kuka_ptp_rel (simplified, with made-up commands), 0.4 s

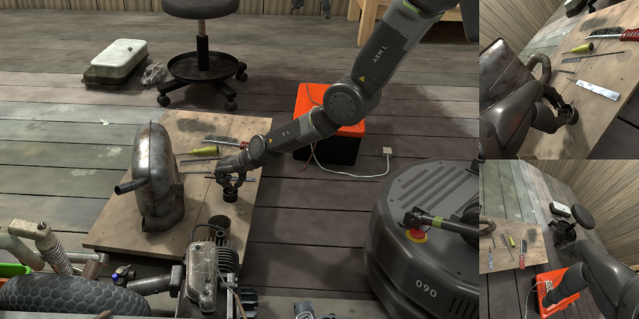R joints 115 19 -95 105 -132 85 -90, 604 5 603, 0 0 -100, 100 0 0, 96, tips 15 -12 123, 21 106 124, 4 106 125, -13 107 122, -28 104 102. L joints 47 3 10 30 -34 -8 38, 600 303 140, 9 3 -100, -95 -29 -9, 14, tips 16 -33 123, 23 -63 125, 6 -62 124, -10 -40 65, -21 -39 59. Torso joints 19. Camera -199 960 965, 62 -53 -58, -65 -76 0

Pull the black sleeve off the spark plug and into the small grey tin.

L: PTP_REL {A1 0.35, A2 -0.20, A3 0.93, A4 -0.68, A5 -1.11, A6 0.43, A7 0.16}
L: GRIP(18.5)
L: SET_thumb({thumb_x -0.4, thumb_y 4.6, thumb_z 2.2})
L: SET_index({index_x 0.3, index_y -1.5, index_z 0.4})
L: SET_middle({middle_x 0.0, middle_y -2.9, middle_z 0.7})
L: SET_ring({ring_x -0.5, ring_y 0.1, ring_z 1.6})
